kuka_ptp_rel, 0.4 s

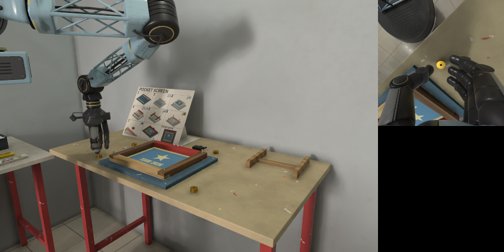R joints 17 89 56 131 67 -65 -130, 393 262 53, 1 -1 -100, 38 92 0, 33, tips 0 -29 176, 30 27 178, 0 27 178, -30 27 178. Torso joints 780. Camera 169 -948 433, 48 84 -25, 86 -50 -2

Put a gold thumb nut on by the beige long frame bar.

PTP_REL {A1 -0.17, A2 0.44, A3 -0.61, A4 -0.49, A5 -0.50, A6 0.31, A7 -0.09}
GRIP(33.9)
